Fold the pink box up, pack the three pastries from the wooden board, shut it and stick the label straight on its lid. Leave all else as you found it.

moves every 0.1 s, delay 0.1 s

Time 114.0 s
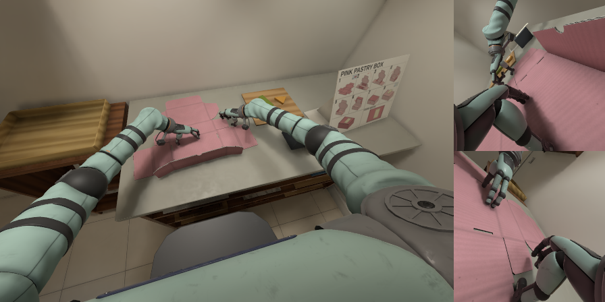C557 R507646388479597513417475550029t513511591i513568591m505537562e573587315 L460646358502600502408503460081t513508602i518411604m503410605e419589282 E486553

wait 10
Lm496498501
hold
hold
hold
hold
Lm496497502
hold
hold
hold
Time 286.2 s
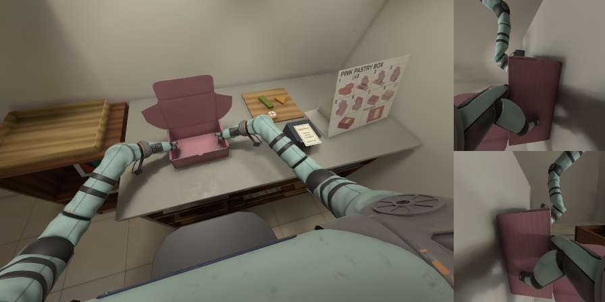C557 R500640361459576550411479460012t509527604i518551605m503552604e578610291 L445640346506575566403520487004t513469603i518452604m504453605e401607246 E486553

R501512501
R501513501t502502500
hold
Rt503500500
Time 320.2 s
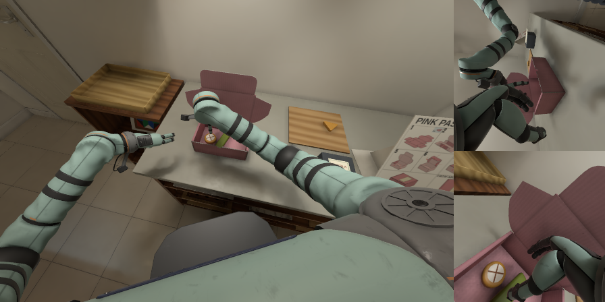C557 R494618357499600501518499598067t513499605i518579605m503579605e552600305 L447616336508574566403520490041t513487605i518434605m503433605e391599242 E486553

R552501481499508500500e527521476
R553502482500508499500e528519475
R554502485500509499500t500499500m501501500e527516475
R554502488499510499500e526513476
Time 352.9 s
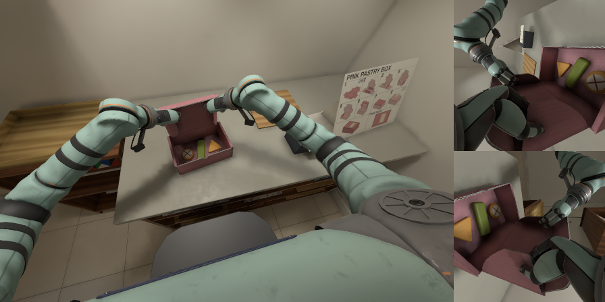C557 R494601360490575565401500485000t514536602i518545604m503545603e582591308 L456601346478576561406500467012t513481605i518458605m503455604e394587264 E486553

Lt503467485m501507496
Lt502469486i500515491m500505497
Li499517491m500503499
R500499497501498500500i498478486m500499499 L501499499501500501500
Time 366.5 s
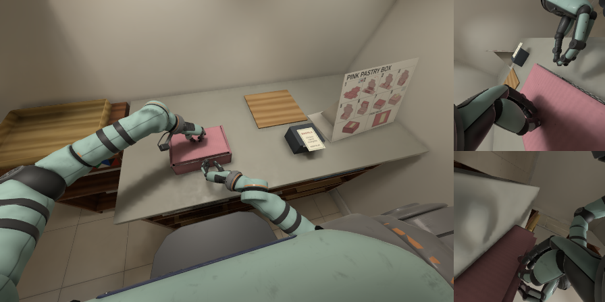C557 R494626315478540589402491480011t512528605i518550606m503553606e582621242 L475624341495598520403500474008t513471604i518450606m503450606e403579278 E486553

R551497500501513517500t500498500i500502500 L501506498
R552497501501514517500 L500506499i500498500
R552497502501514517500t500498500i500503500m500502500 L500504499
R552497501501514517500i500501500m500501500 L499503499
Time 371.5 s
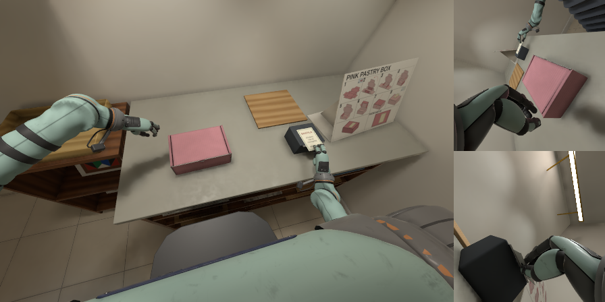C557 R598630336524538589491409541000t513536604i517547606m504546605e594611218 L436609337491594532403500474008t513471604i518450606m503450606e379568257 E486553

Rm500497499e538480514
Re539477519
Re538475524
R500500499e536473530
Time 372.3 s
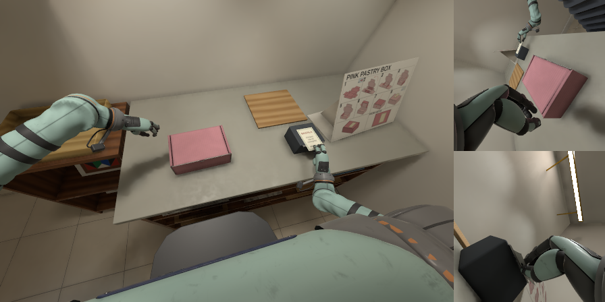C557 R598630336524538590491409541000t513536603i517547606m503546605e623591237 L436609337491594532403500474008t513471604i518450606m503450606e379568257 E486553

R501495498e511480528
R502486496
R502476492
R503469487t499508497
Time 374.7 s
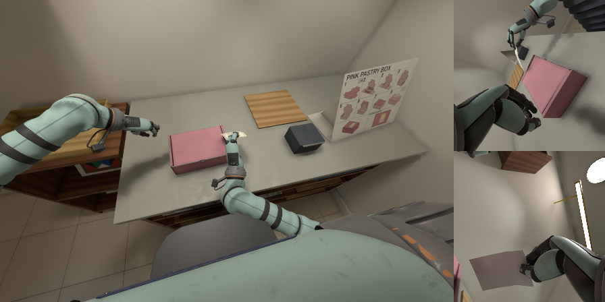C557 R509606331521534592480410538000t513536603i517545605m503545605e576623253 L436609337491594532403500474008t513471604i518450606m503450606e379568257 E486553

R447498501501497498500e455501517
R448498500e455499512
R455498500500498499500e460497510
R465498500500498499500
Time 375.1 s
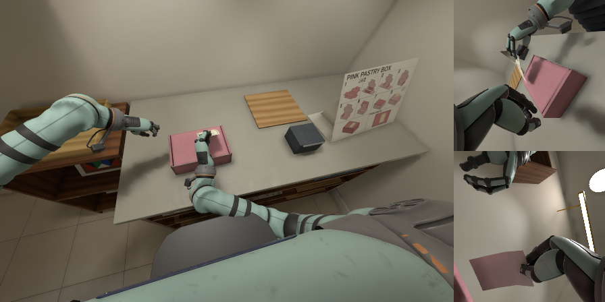C557 R486605331520532593477410536000t513536603i517545605m503545605e556624260 L436609336491594532403500474008t513471604i518450606m503450606e380568257 E486553

R479499499500498499500
R492499499
Rt499506498i501495498
Rt499504499i501496499m500499500
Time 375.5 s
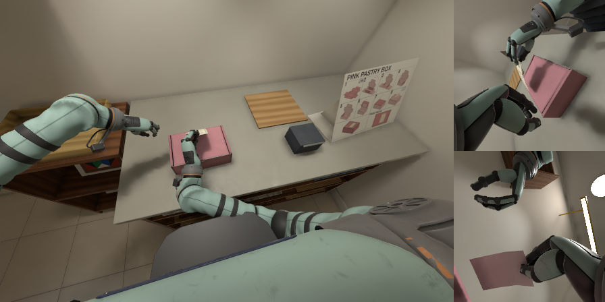C557 R478605332519531593475410536000t513536603i517545605m503545605e548622262 L437609336491594532403500474008t513471604i518450606m503450606e380568257 E486553

hold
Rm500498499
Ri499497498
R502499500
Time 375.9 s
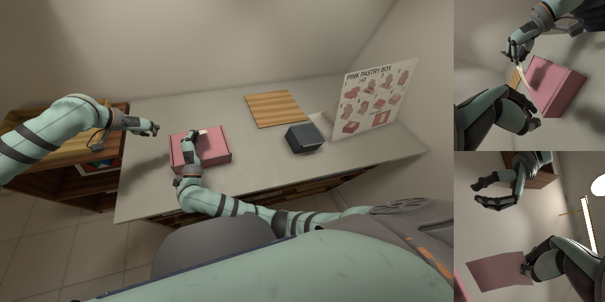C557 R478605332518532593475410536000t513535604i518544606m503545605e548622262 L436609336491594532403500474008t513471604i518450606m503450606e380568257 E486553

hold
hold
R501500499 L502498500
R501504499 L508499501499500500500t500502501i500499500m500499500
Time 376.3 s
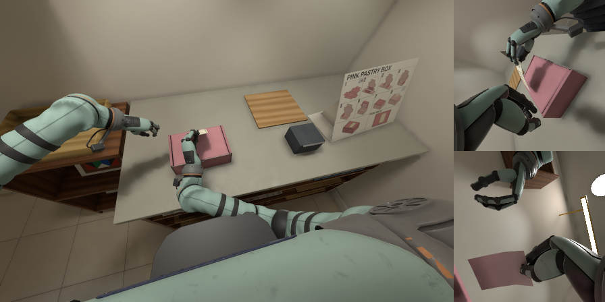C557 R478605332518532593475410536000t513536604i517545605m503545605e548622262 L436609336491594532403500474008t513471604i518450606m503450606e380568257 E486553

R502509499 L516500503497500499500t500503501i500498500m500497500
R502514499 L523501506496500498500t500504500i500497500m500497500
R502516499 L528502507495500498500t500501500i500499500m500499500
R502514498 L530502508495500498500t500504500i500496500m500496500
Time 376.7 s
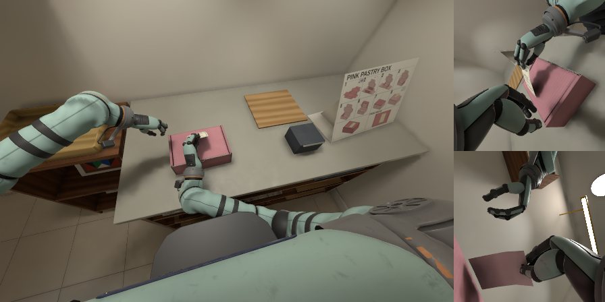C557 R478610332518531593475410535000t513536604i517545605m503545605e548622262 L444610339494596528403501474014t513474605i518448606m503447606e383569262 E486553

R502512497 L530502508495501497500t500501500i500498500m500498500
R502511496 L530502507494501497500t500506500i500494500m500494500
R501510495 L529502507494500498500t500501500i500499500m500499500
R501508495 L529502508495500498500t500506500i500494500m500495500
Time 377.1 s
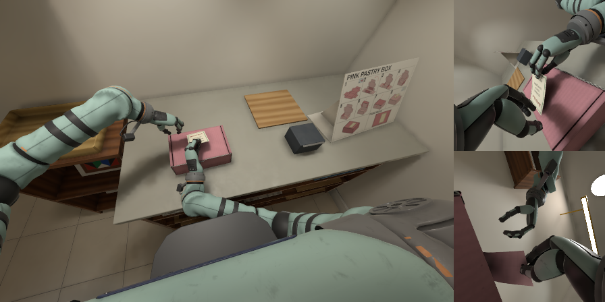C557 R479616331518532593475410536000t513536604i517545605m503545605e549623261 L457612342497598518403502475022t513478605i518443606m503443606e391571271 E486553

R502506496 L529502507495500498500t500501500i500499500m500499500
R502506497 L525501506496500498500t500506500i500494500m500494500
R502505498e501499503 L518501504497500498500
R501502498e501499504 L510500502
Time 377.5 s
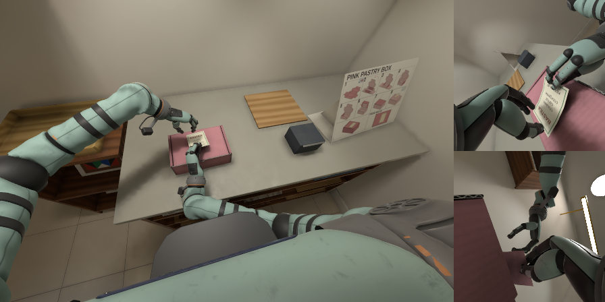C557 R479620329518532593475410536000t513536604i517545605m503545605e549623260 L468613345500599511403503475030t512482605i518439606m503439606e399572279 E486553

R500500499
hold
hold
R499498499499504500500e491498503 L505507500
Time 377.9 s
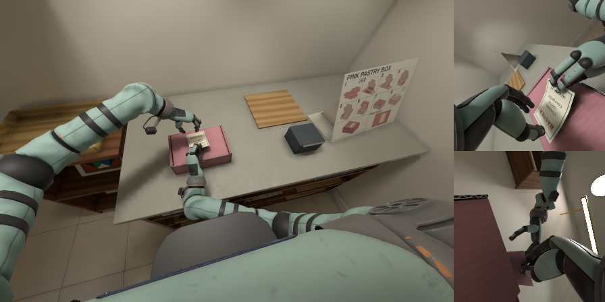C557 R479621329518532593475410536000t513536604i517545605m503545605e549623261 L470614345501599510403504475035t512484605i518437606m503437606e401572281 E486553

R498498500499508500500e485497505 L510516501
R499499500500506500500 L511519502
L510519502
L507515500
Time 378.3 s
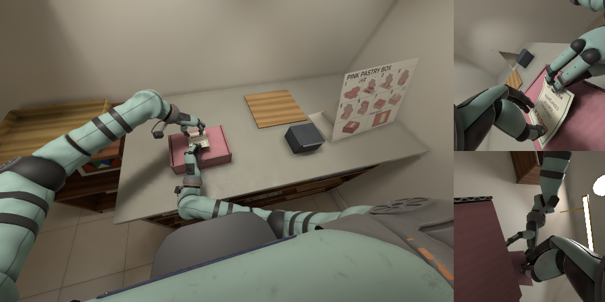C557 R478621329525532591477410538000t513536604i517545605m503545605e545622262 L473620346501599510403504475035t512484605i518437606m503437606e405575281 E486553

L504510499
L502508499
L501508499
L500505499
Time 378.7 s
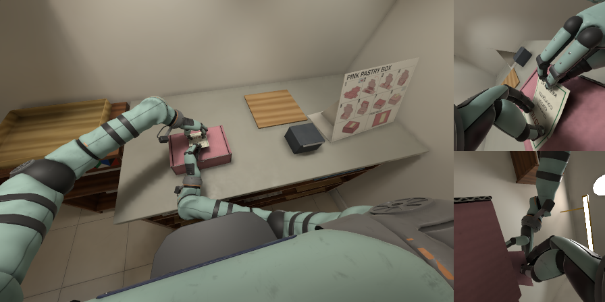C557 R478621329526532591477410538000t513536604i517545605m503545605e545622262 L475626346501599510403504475035t512484605i518437606m503437606e407579281 E486553

hold
Rt500506498i500496499
Rt500507497i500495498
Rt499505498i500496499 Li499501499
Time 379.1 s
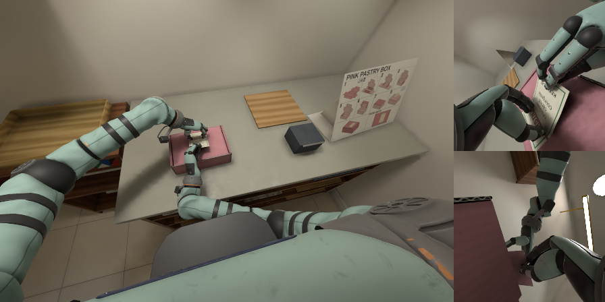C557 R478621330526532591477410538000t513536604i518545605m503545605e545622262 L475626347501599510403503475035t512484605i518436606m503437606e407579282 E486553

Lt501501500
Rt499504499i500497499
Rt500501500i500499500m500499500 Lt502501500
Rt500499500i500501500m500501500
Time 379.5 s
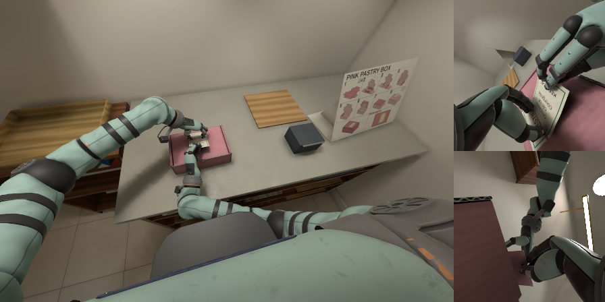C557 R478621330526532591477410538000t513536604i518545605m503545605e545622262 L475626347500599510403503475035t512484604i517437605m503437606e407579282 E486553

Rt500499500i500501500m500502500 Li501499500
Rt500498500i500502500m500502500
Rt500497500i500503500m500503500
Rt500493500i500506500m500506500 Lt502501501
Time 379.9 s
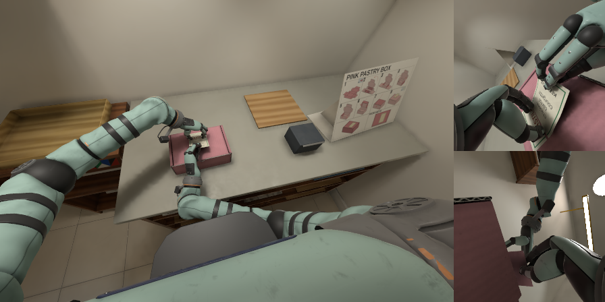C557 R478621330526532591477410538000t513534604i518547606m503547605e545622262 L475626347500599510403503475035t512484604i518437605m503437606e407579282 E486553

Rt499487500i500509500m500509500
Rt499486500
Rt499488500
Rt498492500
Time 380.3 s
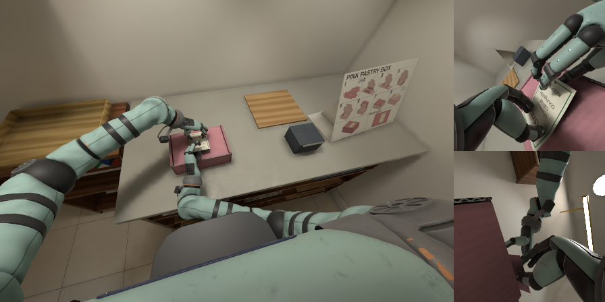C557 R478621330526532591477410538021t514522604i518556605m503555605e545622262 L475626347500599510403503475035t512484604i518437605m503437606e407579282 E486553

Rt498495500
Rt498498500
R501497498t498500500e501499503 Lt502502501
R502497496t498501500e503499504
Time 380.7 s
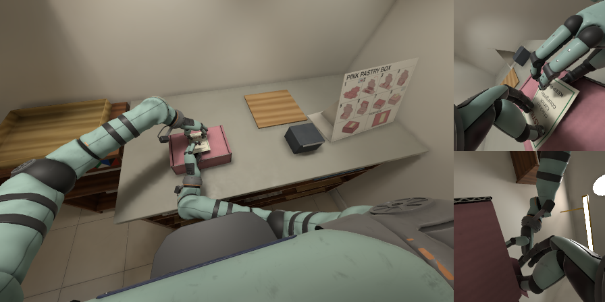C557 R478621330526532591477410538027t514516604i518556606m503556605e545622262 L475626347500599510403503475035t513484604i518437605m503437606e407579282 E486553

R503497493t497502500e504500503
R503497490t497503500e504501500
R503497488t497503500e504502496 L500505499
R504499488t500503500e503502493
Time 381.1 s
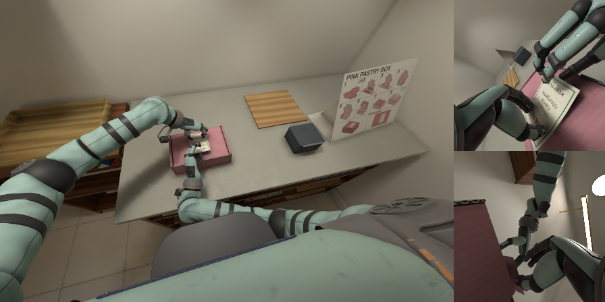C557 R479620326525532591477410538025t512519604i518556606m503556605e546622263 L475626347500599510403503475035t513484605i518437605m503437606e407579282 E486553

R504499487t501502500e504502491 Lt501502501
R503498488t501502500
R502499493 Lt500502500
R501499498
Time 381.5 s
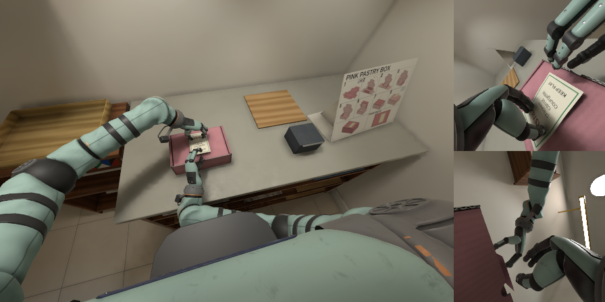C557 R480620321525532591477410538022t512522604i518556606m503556605e548623260 L475626347500599510403503475035t513484605i518437605m503437606e407579282 E486553

hold
hold
hold
hold
R503500496497497504500 Lt499502501
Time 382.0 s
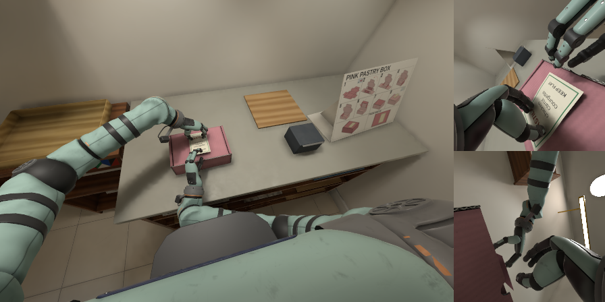C557 R480620321526532591477410538022t512522604i518556606m503556605e548623259 L475626347500599510403503475035t513484604i518437605m503437606e407579282 E486553

R506502492493494508500
R510504489489491510500
R512505488487489512500 Lt499503500
R512506488486489513500
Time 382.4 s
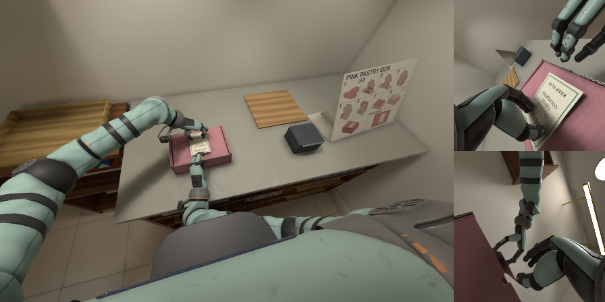C557 R482621318514543589483413545022t512522604i518556606m503556605e555624258 L475626347500599510403503475035t513484605i518437605m503437606e407579282 E486553

R512508489486489513500e531498509
R510512493485487509500
R509517499485486503500
R508521503486486499500 Lt499502501
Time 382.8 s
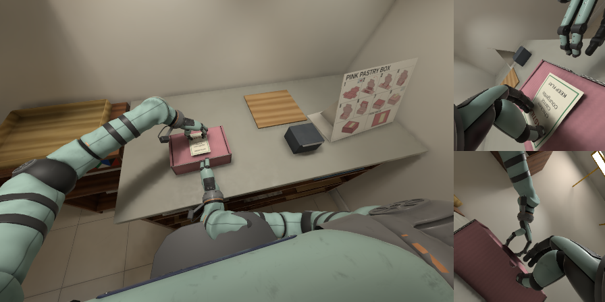C557 R487628313486565575486424563022t512522604i518557606m503556605e569623262 L475626347500599510403503475036t513485604i518437605m503437606e407579282 E486553

R506521506487487497500
R503516509491492498500 L500504498
R500509510496496499500 L500503496
R499503506 L500503492
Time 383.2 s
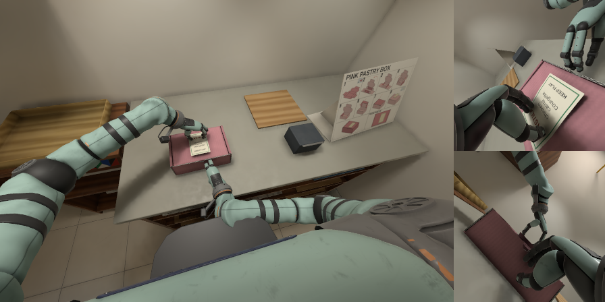C557 R488637315477576561474435571022t512522604i518557606m503556605e579618273 L475626347500599510403503474036t512485605i518437605m503437606e407579282 E486553

R499500501 L502503488t501501500
Rm500503501 L503503486
L503503485t506501501
Rm501503501 L503502485t507500501
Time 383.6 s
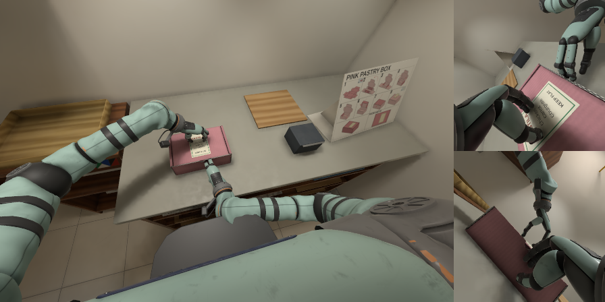C557 R488637316477576561473435571021t512522604i518557606m503555605e580618274 L476626342500599511403503475037t508486604i518437605m503437606e405579280 E486553

Rm501504501 L503502485t508500501
L504503485t508499500
L504503485t508499500
Rm500504501 L503503485
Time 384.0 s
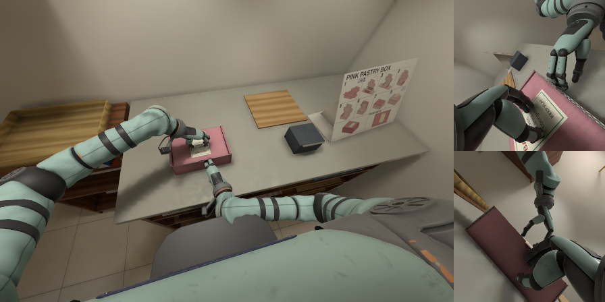C557 R488637316477576561473435571021t512522604i518557606m504555605e580618274 L477626336500599511403503475037t510486605i518437605m503437606e402580278 E486553

Rm500504501 L503502485t507499500
Rm500505501 L504502486t507499500
L503502488
L502502491
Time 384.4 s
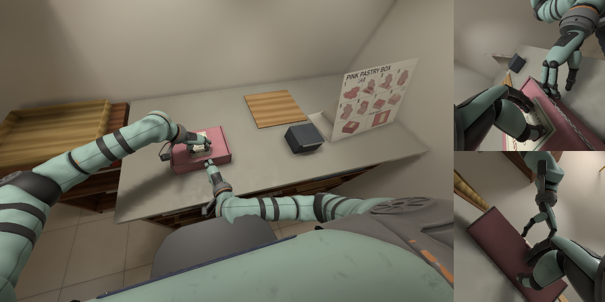C557 R488637316477576560473435571021t512522604i518557606m504556605e580618274 L479626331501599511403503475035t514485604i518437605m503437606e401581276 E486553

Lt503500500
L500502497
Rm499505501
Lt502500501
hold
R500497499m500505501 L500500499
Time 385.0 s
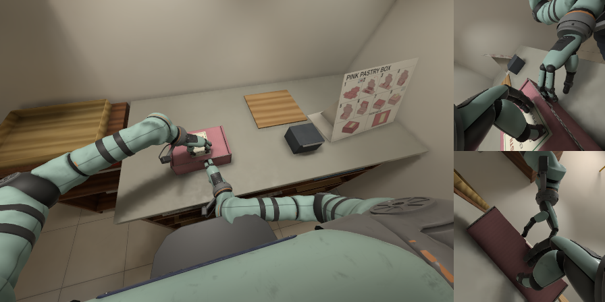C557 R488637316477576560473435571022t512522604i518557606m503556605e580618274 L479627329501599510403503475035t514484604i518437605m503437606e400581275 E486553

R503493492 L500493499
R506489484t500498501i500502500m500507501 L499485499t501502500
R508486483t500498500m500501500 L498478498501500500500t498501500
R509484486501500501500t500497500i500503500 L495475497502500501500t497503500i500498501m500498500
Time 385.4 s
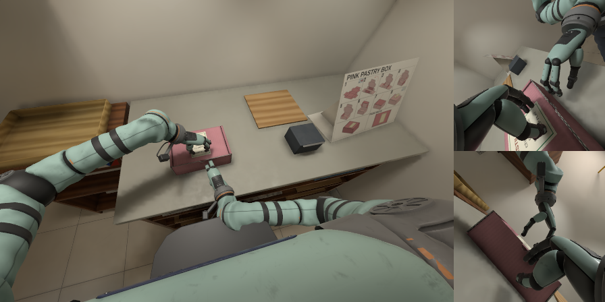C557 R490634311477576560473436572026t512521605i518557606m503562606e581618271 L479622329501599510403503475036t516485605i518437605m503437606e399579275 E486553

R510483492502500501500t501497500i500503500m500499499 L486477497504500502500
R510483498502499501500 L478481497506500502500i500498500
R511482500502499501500t500496500i500504500m500503500 L473482497508500503500t499503500i500498500m500497500
R511482500503499500500t500498500i500502500m500502500e511494505 L471483496509500503500t499502500m500498500
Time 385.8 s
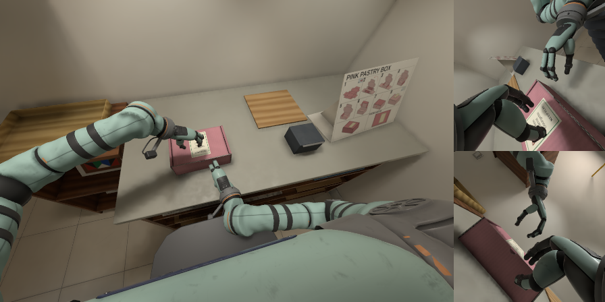C557 R494627309475575562473434570030t513518605i518561606m503561605e585617269 L471613328498598518403503475040t513487605i518434605m503435606e393574273 E486553

R511482500503499501500t500494500i500505500m500505500e511494506 L470483496509499503500t500504500i500496500m500496500
R511482500t500498500i500501500m500501500e510495503 L470483496509499504500t500501500i500498500m500499500
R511482500502500501500t500494500i500506500m500506500e510495502 L471484496508500504500t500504500i500496500m500496500
R511483499503500501500t500498500i500502500m500501500 L473485496508500503500m500497500
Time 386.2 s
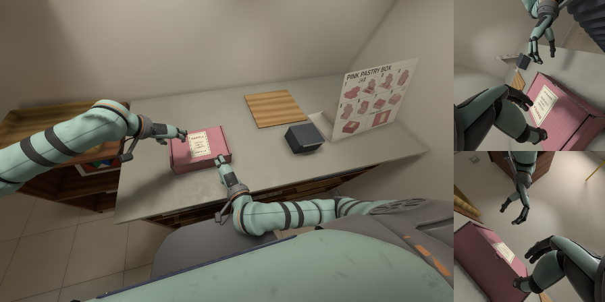C557 R499619309474573564473431567038t513514605i518565606m503565605e591615270 L458606327493594532403501474046t513490605i518431606m503431606e384568264 E486553

R509486499t500495500i500505500m500505500 L478488497506500503500t500504500i500496500m500496500
R507489500501499500500t500496500 L485491498504500502500
L492494499503500501500
hold
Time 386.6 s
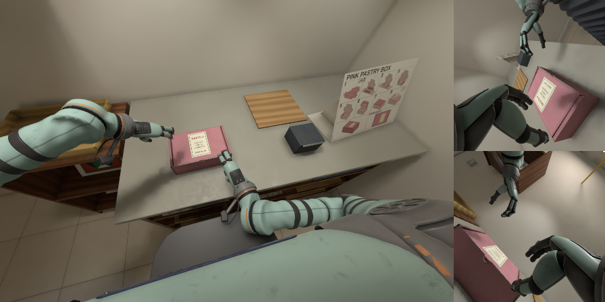C557 R503614309472571565473430565048t512509605i518570606m503570605e595612271 L449601327490591540403501474054t513494605i518427606m503427606e378564257 E486553

hold
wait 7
R501498499
hold
hold
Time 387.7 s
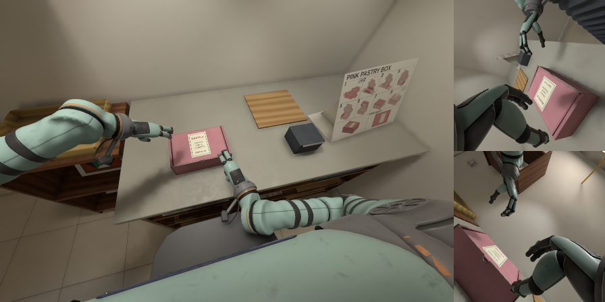C557 R503614309472571565473429565049t512508605i518570606m503570605e595612271 L449601327490591541403500474054t513494605i518427606m503427606e377564256 E486553

hold
hold
hold
hold
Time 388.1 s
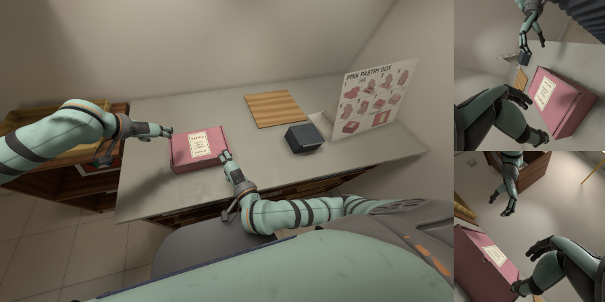C557 R503614309472571565473429565049t512508605i518570606m503570605e595612271 L449601327490591541403501474054t513494605i518427606m503427606e377564256 E486553

done
